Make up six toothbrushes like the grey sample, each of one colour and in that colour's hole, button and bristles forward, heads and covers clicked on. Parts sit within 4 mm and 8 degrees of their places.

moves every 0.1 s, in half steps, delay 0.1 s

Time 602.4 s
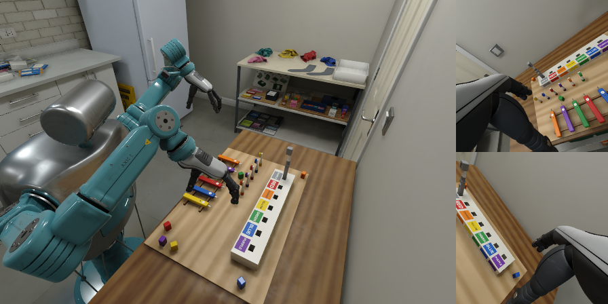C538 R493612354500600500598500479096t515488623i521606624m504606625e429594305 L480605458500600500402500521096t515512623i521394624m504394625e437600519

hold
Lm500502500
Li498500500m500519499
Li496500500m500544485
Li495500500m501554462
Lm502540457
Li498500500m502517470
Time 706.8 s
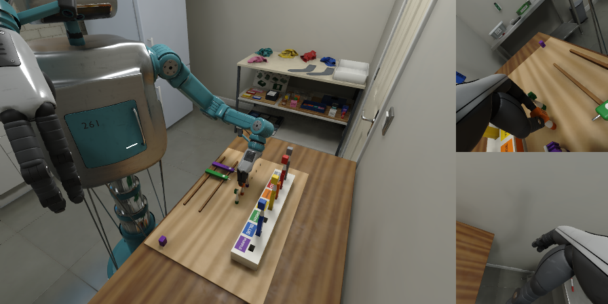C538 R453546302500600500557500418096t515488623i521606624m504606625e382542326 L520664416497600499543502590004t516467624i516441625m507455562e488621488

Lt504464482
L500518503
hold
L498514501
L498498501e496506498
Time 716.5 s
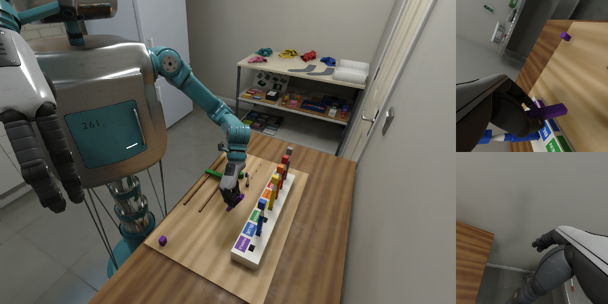C538 R453546302500600500557500418096t515488623i521606624m504606625e382543326 L512651375536592482546499589007t515468624i516437625m507455563e495621472

L529500411480500465500
L531508414483500465500
L533514420484500467500
L528522439486500473500
L521524463488500479500
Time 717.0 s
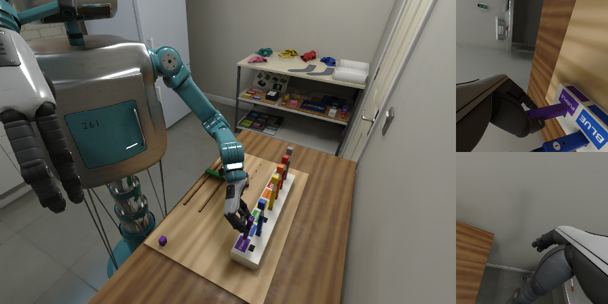C538 R453546302500600500557500418096t515488623i521606624m504606625e382543326 L521652353560574469546500589007t516468624i516437625m507455563e491626458

L513518484
hold
hold
hold
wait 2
L501502502497502500500
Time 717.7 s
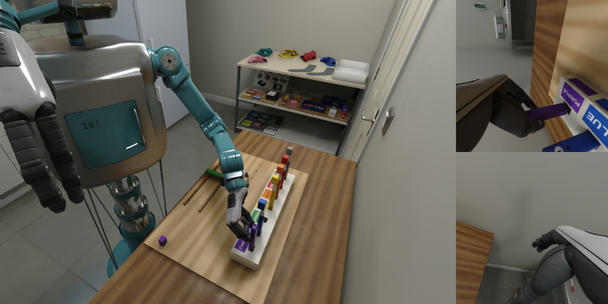C538 R453546302500600500557500418096t515488623i521606624m504606625e382543326 L523654351563570467546500589007t516468624i516437625m507455563e490626457

L502504503493502501500
L502508503
L500510500
L499512498
L499512498
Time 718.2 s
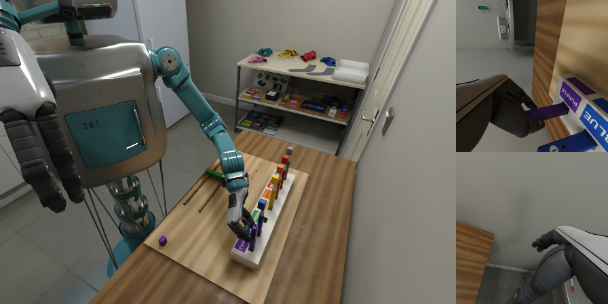C538 R453546302500600500557500418096t515488623i521606624m504606625e382543326 L523656351563569464547503588007t516468624i516437625m507455563e490627458

L500508500
hold
hold
L500514500
L500526500
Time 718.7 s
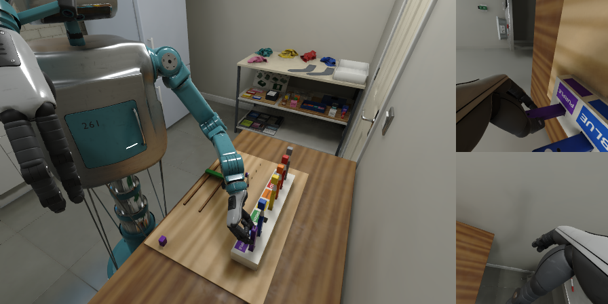C538 R453546302500600500557500418096t515488623i521606624m504606625e382543326 L523657351563569464547503588007t516468624i516437625m507455563e489627458

L500528500
L500522500t502488496i501513496
L500512500t500496499i500504499
Lt500501500i500499500
L500500500t500501500i501499500
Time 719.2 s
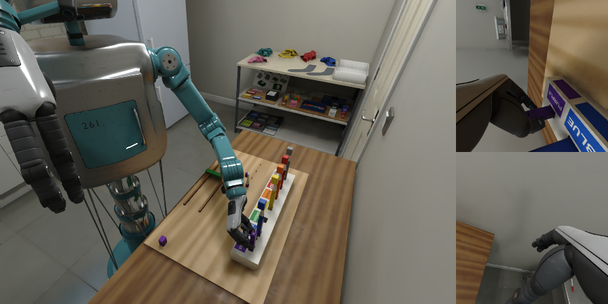C538 R453546302500600500557500418096t515488623i521606624m504606625e382543326 L523663351563569464547503588008t516469624i515437626m507455563e488628458

Lt500502500i501498500
Lt500502500i500498500
hold
Lt500502500i499500500m500501503
L498498501t500503500i500499500m500501506
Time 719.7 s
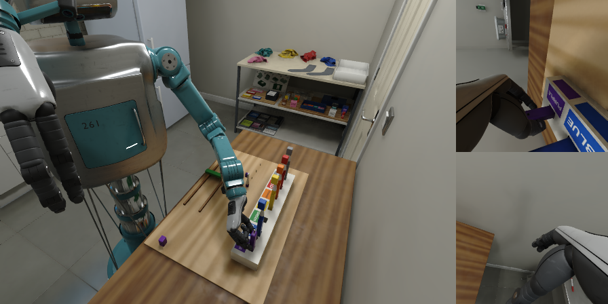C538 R453546302500600500557500418096t515488623i521606624m504606625e382543326 L523663351563569464547503588012t515471624i516434626m507455564e488628458

L484492505502500506500t500505500i500496500m500502507
L466486512507500512500e492506506
L440484514512502518500m500501504e485508504
L418486516513502523500m499500504
L406490513514500527500
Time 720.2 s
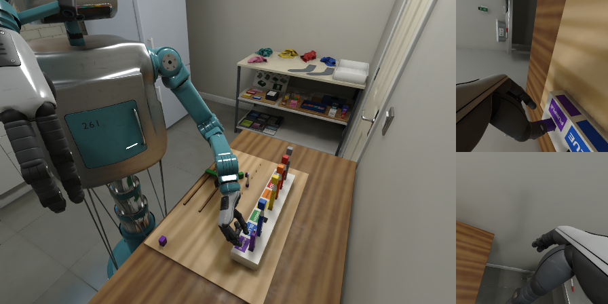C538 R453546302500600500557500418096t515488623i521606624m504606625e382542326 L511660354553579469547503588018t515476624i516430626m506457573e486629459

L405496512517500528500
L402500509517500528500
L404504507517500528500
L403508506516500530500
L403510506516502530500
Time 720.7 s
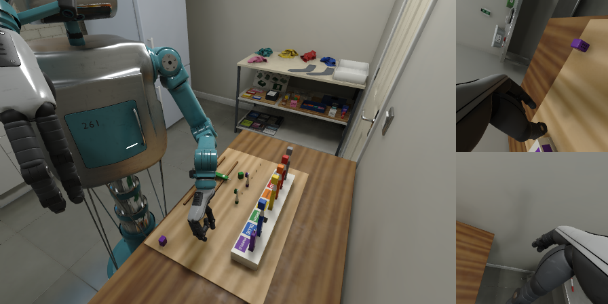C538 R453546302500600500557500418096t515488623i521606624m504606625e382543326 L487660357534592480547501588018t515476624i516429626m506457574e480632456

L404512505515502529500
L404512505515500529500
L406516503517500528500
L410518503516500526500e478506482
L430520502512500521500e491502489
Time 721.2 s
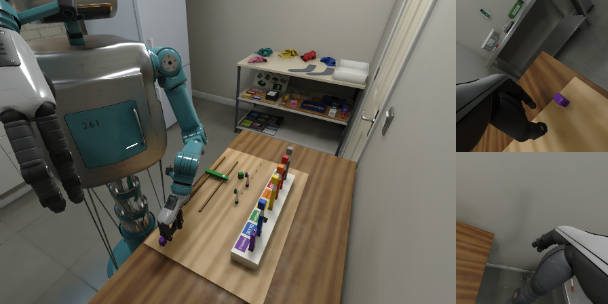C538 R453546302500600500557500418096t515488623i521606624m504606625e382543326 L458665360507600496547500588018t515476624i516429626m506457574e470635450

L456520502507500515500e502498496
L477514500505502509500e506498498
hold
L500500500500500500500
hold
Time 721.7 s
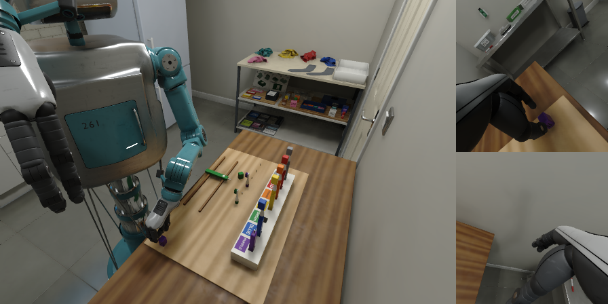C538 R453546302500600500557500418096t515488623i521606624m504606625e382543326 L452668360500600500547500588018t515476624i516429626m506457574e471635449

hold
L502514499500494500500
L502528499500488500500t500497500i499504500
L499536498t500495500i500506500
L500534500500496500500t500495500i500506500
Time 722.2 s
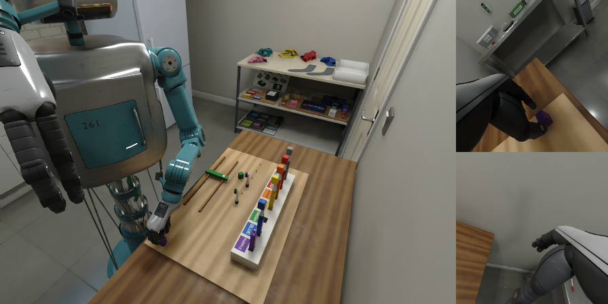C538 R453546302500600500557500418096t515488623i521606624m504606625e382543326 L452672360500600500542500591014t515474624i515432626m506457574e469636451

L500522500t500495500i500507500
Lt500496500i500506500
Lt500501500
L501498502500498500500t501486496i502515495m500499499
L507484505500494500500t503472489i505528487m501500497
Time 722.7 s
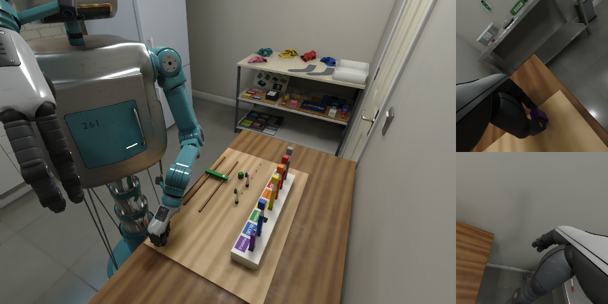C538 R453546302500600500557500418096t515488623i521606624m504606625e382543326 L452675360500600500542500591009t515472625i515438626m506457574e468636451

L513466510500488500500t504461481i507536479
L528456526500478500500i507535480m500500497
L545454544500468500500t504461481i507536480m500500497
L558458556500464500500m500500497
L563466560500462500500t505462482m500500497e496500559
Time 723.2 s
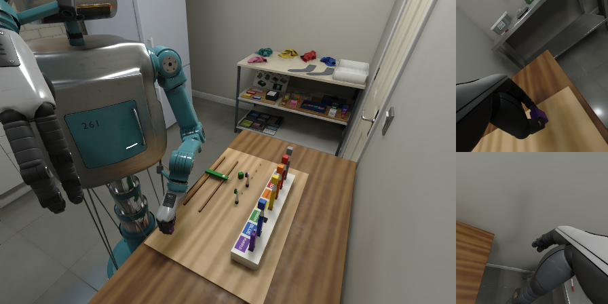C538 R453546302500600500557500418096t515488623i521606624m504606625e382543326 L459665367500600500524500597006t515469624i516440625m506457570e469636457

L566472560500462500500
L565474563500462500500t506462481m500500497
L565476563502462499500
L568478563502460499500m500500497
L567480562502460499500
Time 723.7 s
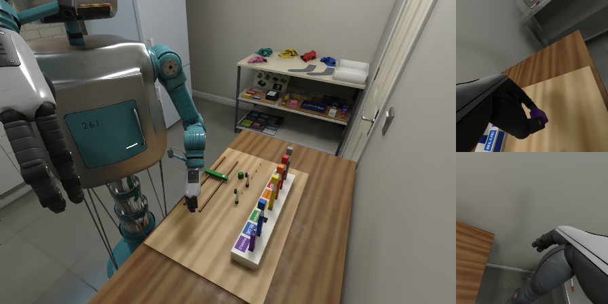C538 R453546302500600500557500418096t515488623i521606624m504606625e382543326 L479657385500600499485501599006t515469624i516439626m507456565e468635476

L568482563500462500500
L567482565500462500500m500499498e487490541
L568484563502462499500e485492535
L567486562502462499500
L568486563500462500500
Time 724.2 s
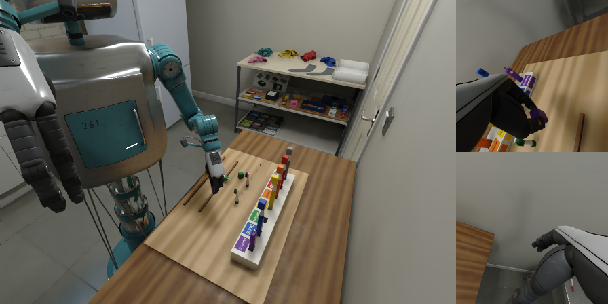C538 R453546302500600500557500418096t515488623i521606624m504606625e382542326 L497653401500600499452501588006t515469624i516439626m507455562e465632487

L568488563500462500500
L567492565502462499500
L567494565502462499500
L568496563502462499500
L568504563500462500500
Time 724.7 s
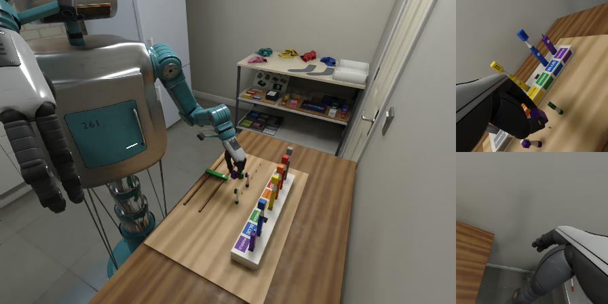C538 R453546302500600500557500418096t515488623i521606624m504606625e382543326 L515651418500600499425500566006t515469624i516439626m507455562e463630492

L563512560500462500500
L549520545502470499500
L530526528502478499500
L513518513
hold
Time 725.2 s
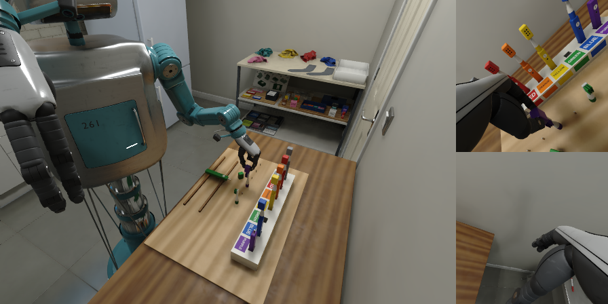C538 R453546302500600500557500418096t515488623i521606624m504606625e382543326 L526655428500600499411500546006t515469624i516439626m507455562e460631493

hold
hold
L499502498501498502500
L499504498500496503500
L500506497500496503500
L500508500
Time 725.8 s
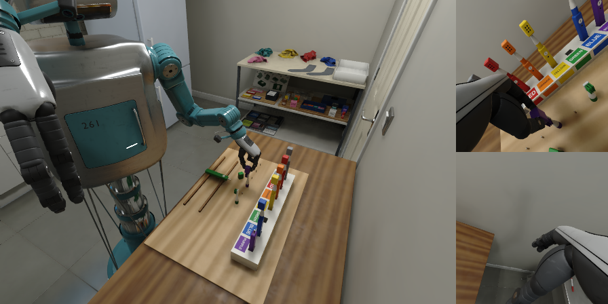C538 R453546302500600500557500418096t515488623i521606624m504606625e382542326 L526656428499600500410499545006t515469624i516439626m507455562e460631492

L500510500
L500512500
L499512498
hold
hold
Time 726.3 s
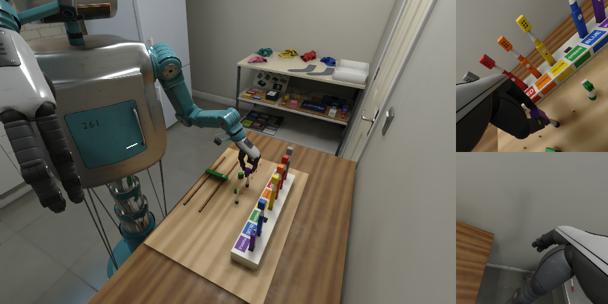C538 R453546302500600500557500418096t515488623i521606624m504606625e382542326 L526658428499600500410499544006t515469624i516439626m507455562e459631492

L501502502
L501516502
L500532500
L498536501
L498532501
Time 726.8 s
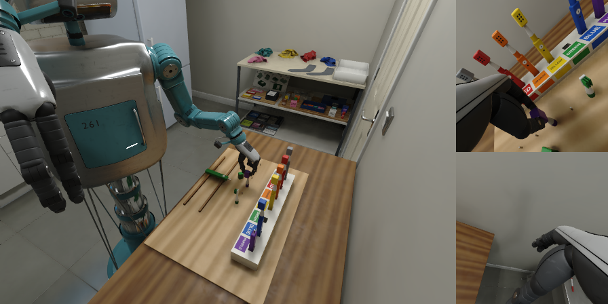C538 R453546302500600500557500418096t515488623i521606624m504606625e382543326 L526664428499600500410499544006t515469624i516439625m507455562e457631492

L497520500
L497520500500498503500t507462482
Lt505463482i507537479
L498518501
L498514501
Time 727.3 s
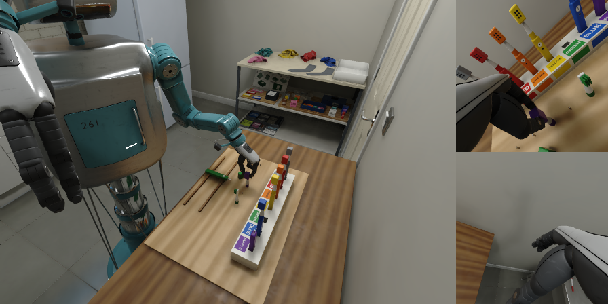C538 R453546302500600500557500418096t515488623i521606624m504606625e382543326 L526664428499600499410500543006t515469624i516440625m507455562e456632491

L498500501
L499480498
L496454488
L487434474
L480430452
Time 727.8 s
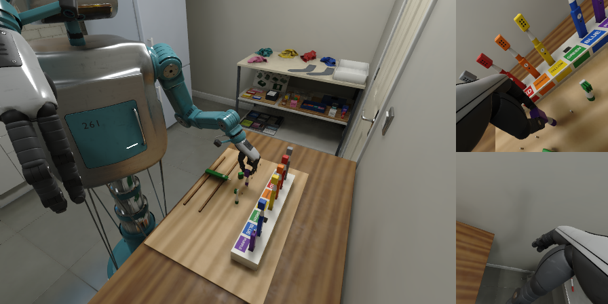C538 R453546302500600500557500418096t515488623i521606624m504606625e382543326 L525658427498600499410499543006t515469624i516439626m507455562e458632491

L476432432
L475438417
L477442411
L482448407500502500500
L487452406
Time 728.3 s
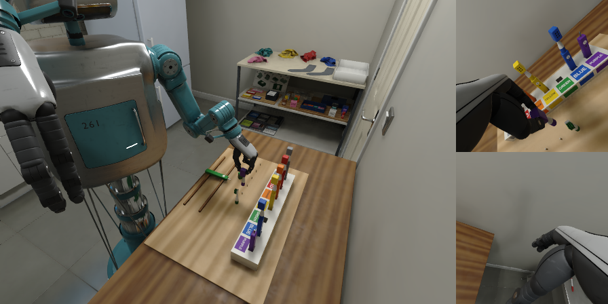C538 R453546302500600500557500418096t515488623i521606624m504606625e382542326 L518640405499600499410499544006t515469624i516439626m507455562e473634469

L491456405
L494458403
L497462400
L502466399
L506470398
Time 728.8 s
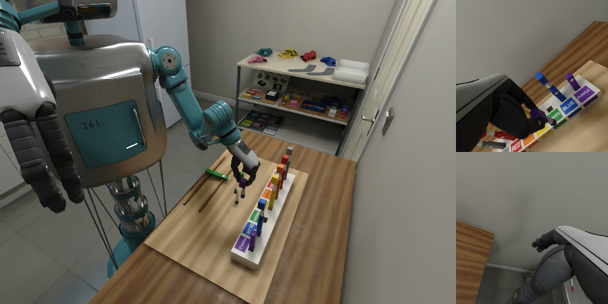C538 R453546302500600500557500418096t515488623i521606624m504606625e382542326 L517629379498600500410499544006t515469624i516439626m507455562e481629442

L512474396e533454423
L519482398e536450436
L523492407e536450449
L522508429e521464465
L521520455e509482483
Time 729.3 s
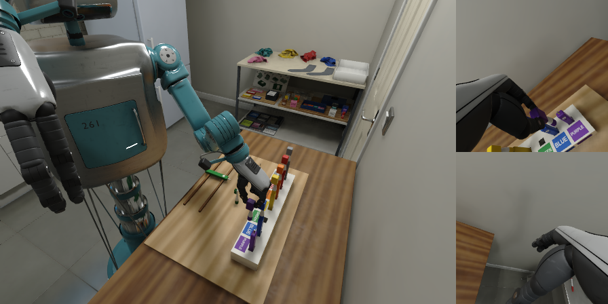C538 R453546302500600500557500418096t515488623i521606624m504606625e382542326 L521626354498600500410498544006t515469624i516439626m507455562e489617425

L513516477
hold
hold
hold
L500502503499500498500
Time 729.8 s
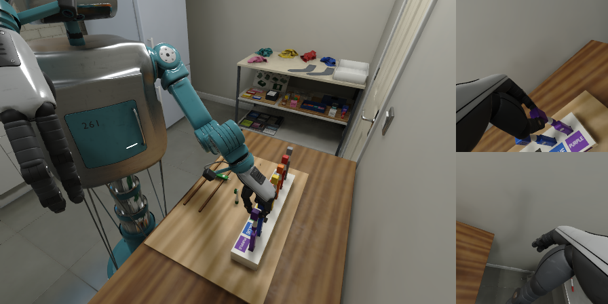C538 R453546302500600500557500418096t515488623i521606624m504606625e382543326 L523628351498600499410499544006t515469624i516439626m507455562e489616424

L500504503499500496500
L500508503499500496500
L501510502
L500512500
L500512500
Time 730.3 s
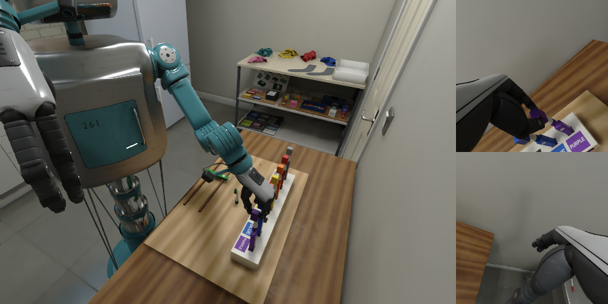C538 R453546302500600500557500418096t515488623i521606624m504606625e382542326 L523630351501600499410501544006t515469624i516439626m507455562e488618425

hold
hold
hold
hold
L500516500t506461480i508539477
L500528500t506459479i508540476
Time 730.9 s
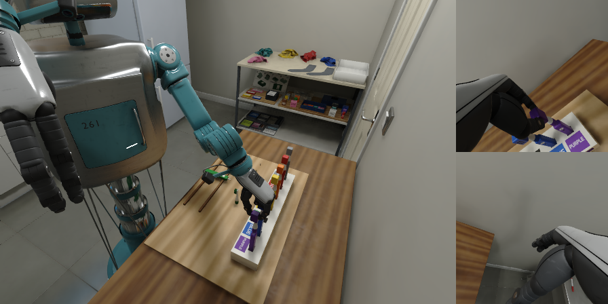C538 R453546302500600500557500418096t515488623i521606624m504606625e382543326 L523630351501600498410501544006t515469624i516439625m507455562e488618426

L498536501t506459478i508540475
L498538501
L498538501503498500500
hold
hold
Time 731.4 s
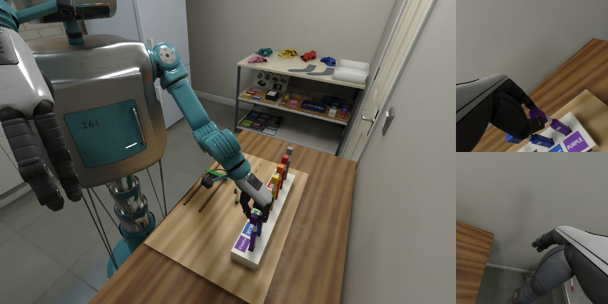C538 R453546303500600500557500418096t515488623i521606624m504606625e382543326 L523634351502600497410503543006t514469624i516440625m507455562e487620427

L500528503
L500526503
L501514502
L503502500t504468486i506532484
L504500499t501488497i501512496
Lt500501500i500499500
hold
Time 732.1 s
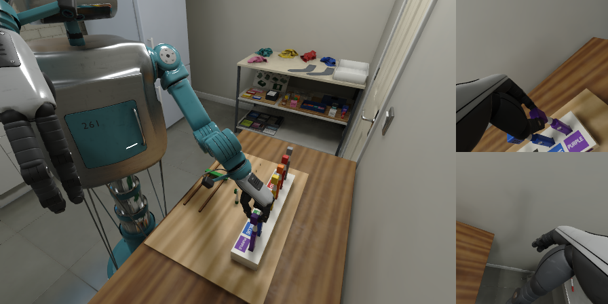C538 R453546302500600500557500418096t515488623i521606624m504606625e382543326 L523633351501600499410502544008t514470624i515439625m507455562e487619426

Lt500501500i500499500
Lt500501500i500499500
Lt500503499i500497499
L500500500
L500496500t500503500i500497500m500500501
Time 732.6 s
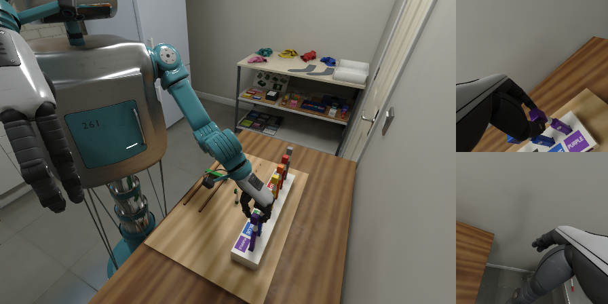C538 R453546302500600500557500418096t515488623i521606624m504606625e382542326 L523634351501600499410502543013t514474623i516435625m507455562e487619426

L498480501500502500500t501503501i500496501m500501505
L498464504500506503500m500502507
L495462522498514507500m500501507
L490470542496522511500m500500506
L483482562496528514500t500499500i499499500m500500502
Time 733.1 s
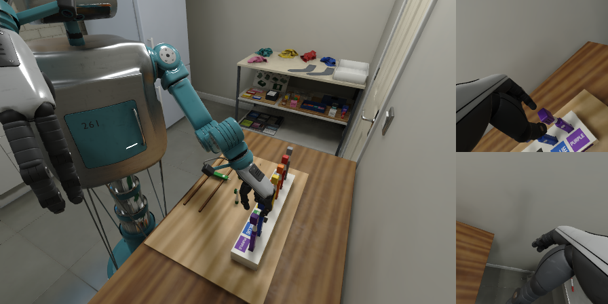C538 R453546302500600500557500418096t515488623i521606624m504606625e382542326 L522627354498600498413500550017t515477624i516431626m507457570e489618427

L480494575495532517500m500500502
L478506579495534519500m500500502
L477514577495534519500
L477518577497532518500
L480522577497532518500e504512586
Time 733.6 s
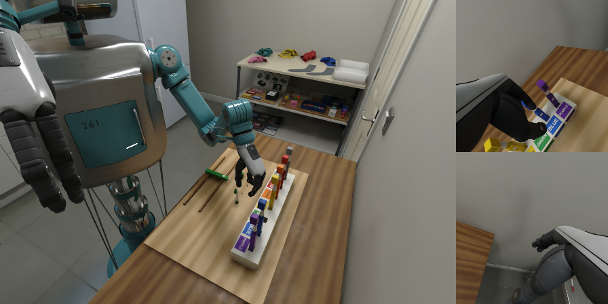C538 R453546302500600500557500418096t515488623i521606624m504606625e382543326 L516627374482598496432491573017t515476624i515430626m507457573e490624443

L481526576497534518500e514500601
L480528575495534519500e513492607
L479530573495534519500e499496592
L478532571495534519500
L479534570494534518500
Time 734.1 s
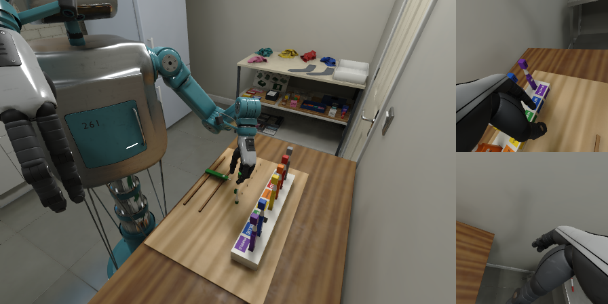C538 R453546302500600500557500418096t515488623i521606624m504606625e382543326 L510635396464593500463485592017t515476624i515430626m507457574e491625471

L479536570494534518500
L479538570497534518500
L479540567497534518500e485490552
L479542567497534518500e492482555
L481544566497532518500e492484545
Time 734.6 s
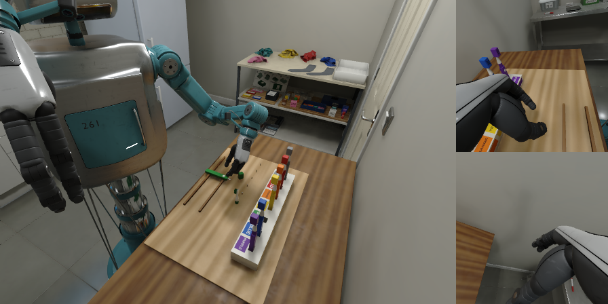C538 R453546302500600500557500418096t515488623i521606624m504606625e382542326 L504645414451587509495487599017t515476624i515430626m507457574e486623486

L481546563495532517500e493486536
L480548562495534517500e503480536
L480552562495534517500e509476531
L482554558495534517500e516474523
L484558554495534517500e516484508
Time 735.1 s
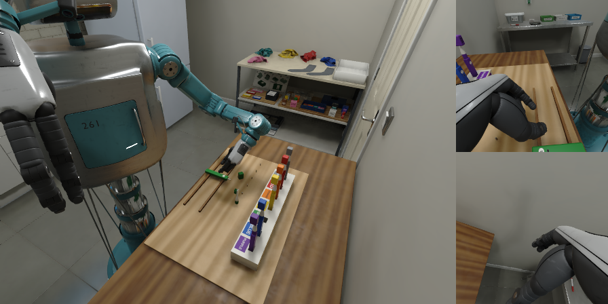C538 R453546302500600500557500418096t515488623i521606624m504606625e382543326 L499656430443580520523492597017t515476624i515430626m507457574e486620494

L485560548495532517500e519490495
L488552533496526514500e521492488
L495538519497520510500e518496484
L499522508
hold
